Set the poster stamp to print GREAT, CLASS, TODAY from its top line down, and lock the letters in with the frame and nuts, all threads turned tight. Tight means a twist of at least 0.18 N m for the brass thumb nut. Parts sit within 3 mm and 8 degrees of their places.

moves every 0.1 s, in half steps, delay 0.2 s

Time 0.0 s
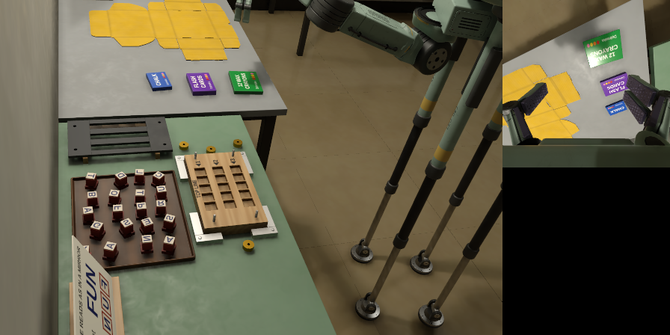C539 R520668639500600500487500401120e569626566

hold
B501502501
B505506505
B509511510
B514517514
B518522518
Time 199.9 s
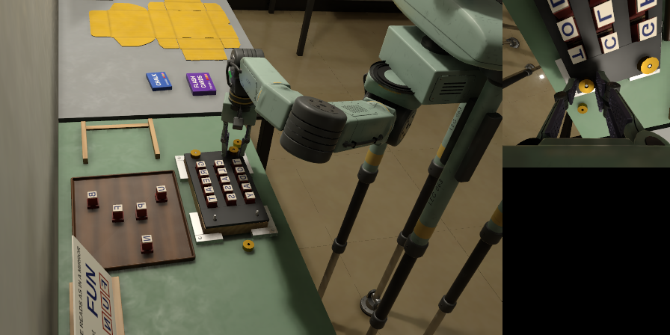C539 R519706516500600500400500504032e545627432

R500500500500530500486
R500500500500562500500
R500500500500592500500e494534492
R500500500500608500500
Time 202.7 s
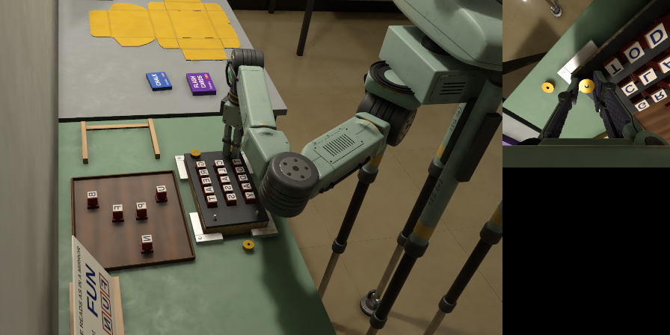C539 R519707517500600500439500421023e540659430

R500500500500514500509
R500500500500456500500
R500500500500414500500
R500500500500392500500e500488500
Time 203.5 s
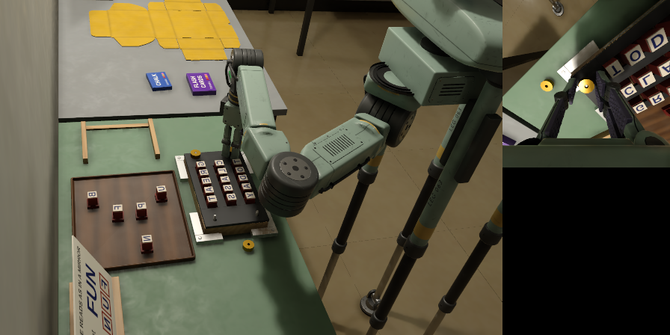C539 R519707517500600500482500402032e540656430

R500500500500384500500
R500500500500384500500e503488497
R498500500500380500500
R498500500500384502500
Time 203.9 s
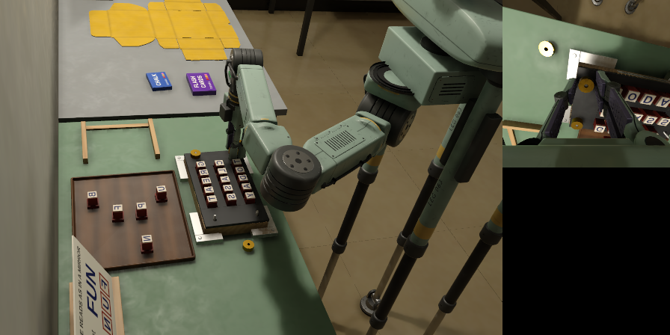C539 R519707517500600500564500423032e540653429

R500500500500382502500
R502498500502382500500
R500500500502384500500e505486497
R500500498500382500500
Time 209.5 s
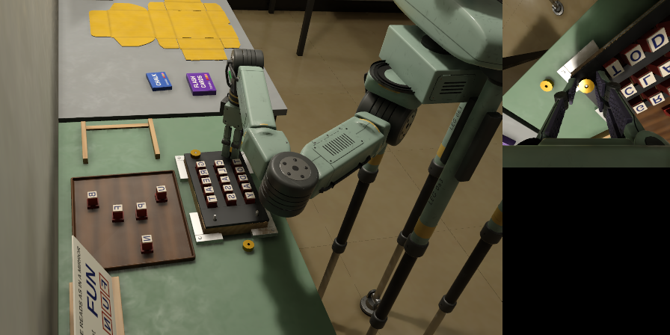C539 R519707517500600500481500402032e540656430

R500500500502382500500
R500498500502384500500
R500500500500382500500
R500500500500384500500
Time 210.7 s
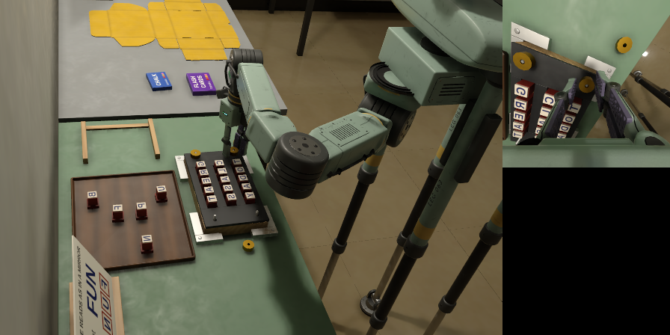C539 R519707516500600500564500577032e542644429

R502500499500382500500
R502500499500380500500e506476501
R500498500500382500500
R500498500500384500500
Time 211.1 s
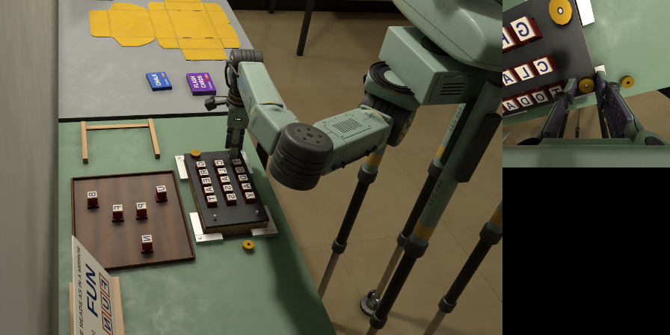C539 R519707516500600500470500595032e543638430

R500500500500382500500
R500500500500388502500e505476505
R500500502500402502500
R501500502502426500500
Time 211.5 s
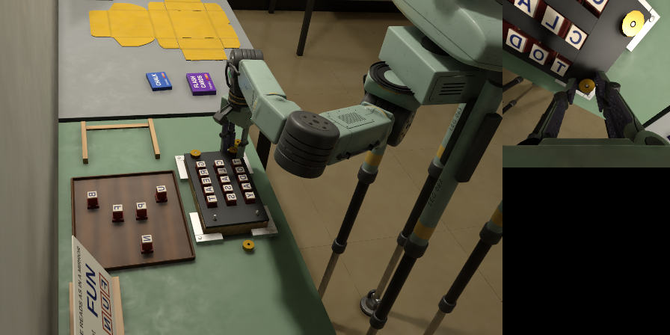C539 R519707516500600500408500539032e544632431

R500500500502458500500
R500500498500486500500
R500500500
hold
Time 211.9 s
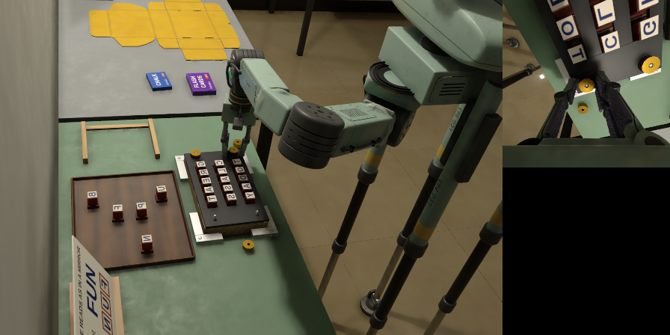C539 R519707516500600500400500504032e545629431

R500500500500506500486
R500500500500530500500
R500500500500558500500
R500500500500586500500
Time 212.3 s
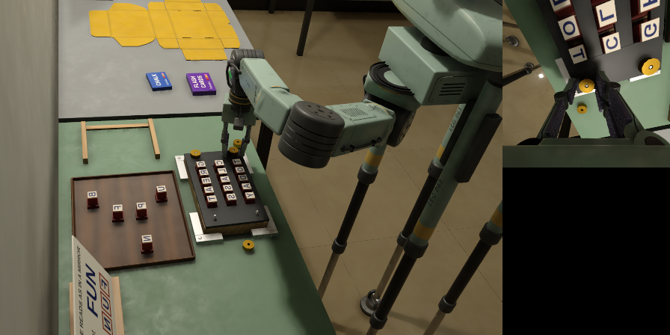C539 R519707516500600500400500509030e545630431

R500500500500608500500
R500500500500616500500e493534494
R500500500498616500494
R500500500498620500500
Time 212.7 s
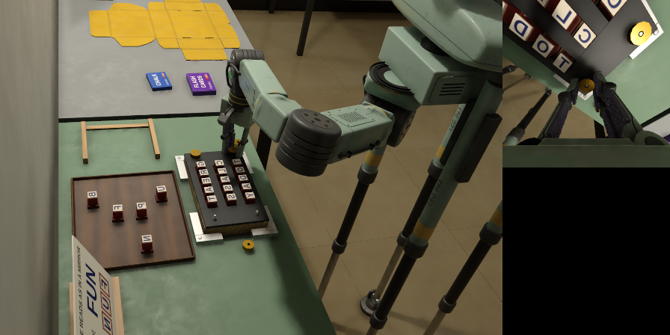C539 R519707516500600500436500577023e544636430

R500500500500618500500
R500500500500620500500e495534497
R500500500500618500500
R500500500498616500500
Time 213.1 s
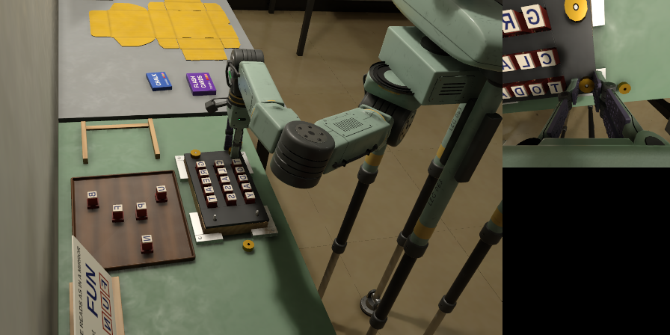C539 R519707516500600500519500598023e542642429

R500500500498616500500
R500500500498616500500
R500500500500616500500e495526503
R500500500500620500500
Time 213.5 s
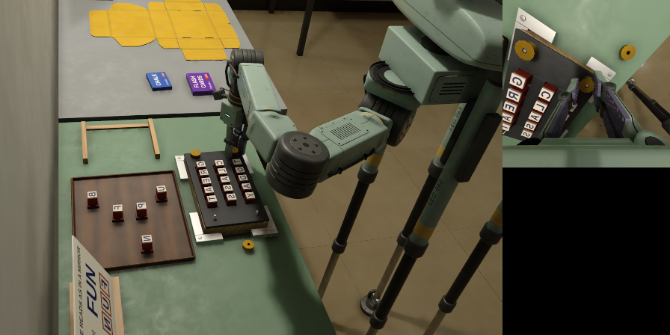C539 R518707517500600500587500549023e541646429

R500500500498618500500
R500500500498616500500
R500500500500616500500
R500500500500618500500e498522501
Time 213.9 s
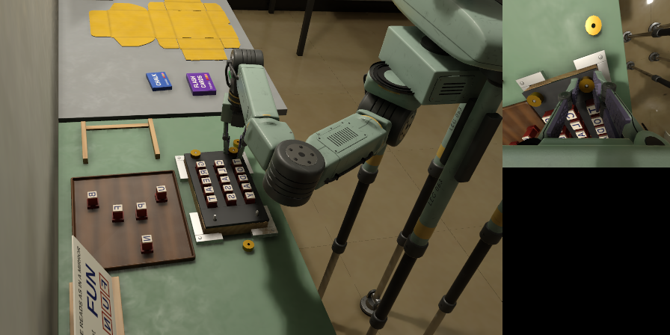C539 R518707517500600500593500464023e541651429

R500500500500616500500
R500500500500618500500
R500500500498618500500
R500500500498616500500
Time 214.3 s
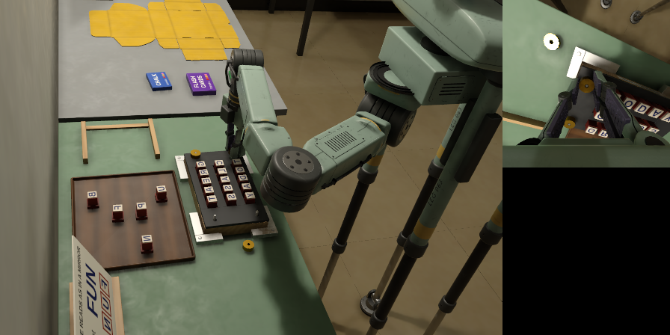C539 R519707517500600500531500405023e540655429

R500500500500618500500e499520504
R500500500500618500500
R500500500500616500500
R500500500500600500500
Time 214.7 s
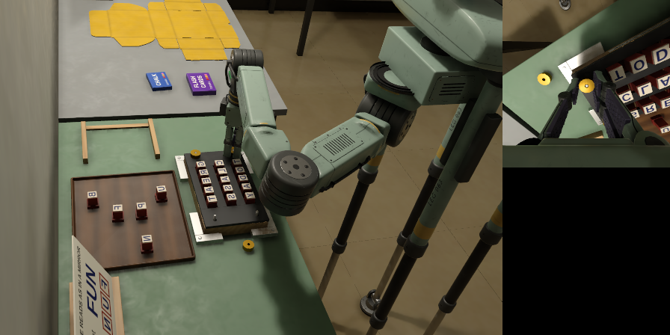C539 R519707517500600500457500410023e540659430

R500500500500572500510
R500500500500512500509
R500500500500456500500
R500500500500414500500e500494502
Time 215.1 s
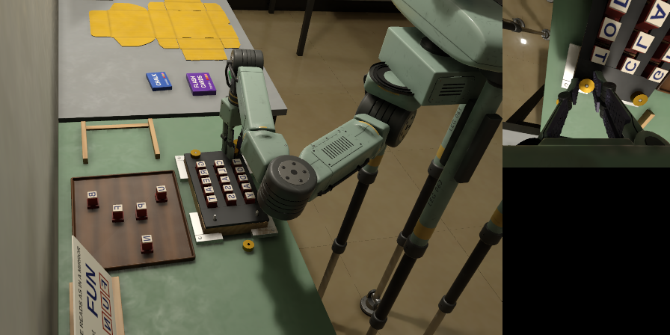C539 R519707517500600500412500452026e540660430

R500500500500392500500
R500502500500386500500
R500500500500384500500
R498500500500382500500
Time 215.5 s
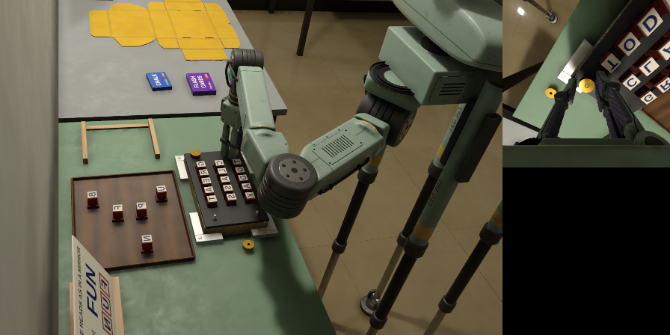C539 R519707517500600500470500405032e540658430

R498500500500384500500e500490498
R500500500500382500500
R500500500502384500500
R500500500500384500500
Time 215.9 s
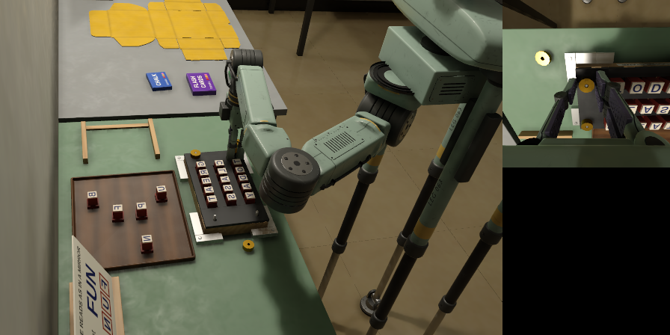C539 R518707517500600500555500417032e540654430

R500500500500384500500
R500500500500382500500
R500500498500384500500
R500500500500380500500e502486500
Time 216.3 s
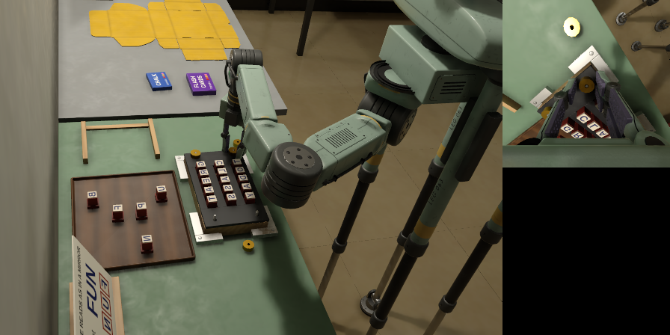C539 R519707517500600500599500488032e541650429

R500500500500382500500
R500498500500384502500
R500498498500382502500
R500500498502384500500
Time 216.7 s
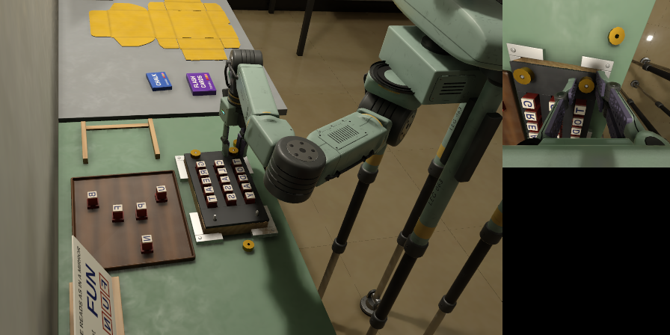C539 R518707517500600500572500569032e541646429

R500500500502382500500
R500500500500380500500e504478501
R502500500500382500500
R502500500500382500500
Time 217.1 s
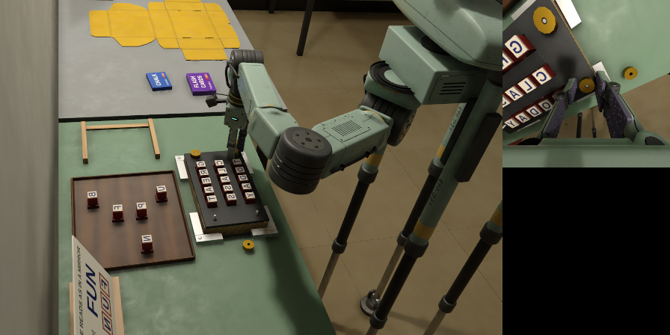C539 R519707516500600500505500600032e542640429

R500500500500384500500
R500500500502382500500e505478505
R500500500502386500500
R502500500500402500500
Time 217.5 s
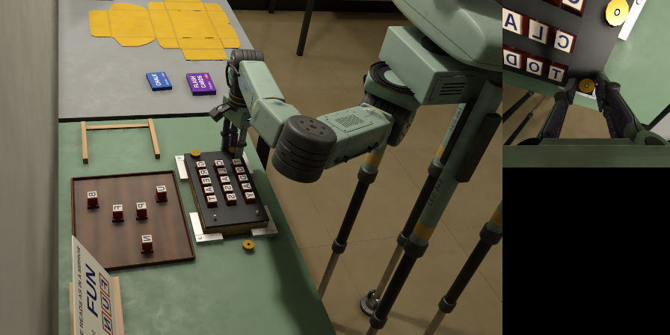C539 R519707516500600500426500567032e543635430

R500500500500426500500
R500500502500456500500
hold
hold
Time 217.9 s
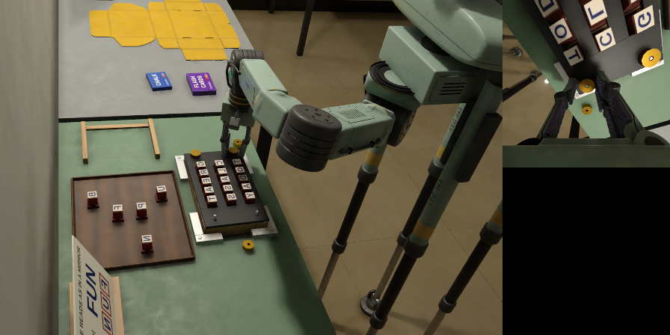C539 R519707517500600500400500508032e544630431

hold
R500500498500526500486
R500498498500556500500
R500500498500580500500
